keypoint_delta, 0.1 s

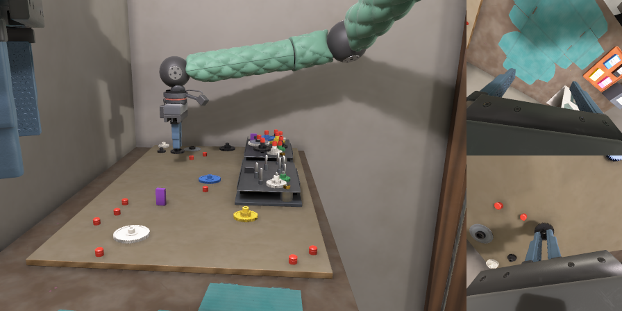R -166 282 1176, -1 100 0, -8 0 -100, 12. L -150 60 275, 0 100 0, 34 0 -94, 110. Base. Camera 1153, 0 26 97, 100 0 0

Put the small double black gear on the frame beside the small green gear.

R539476470500499487502499510 L501500500499499500499499500 B500500500
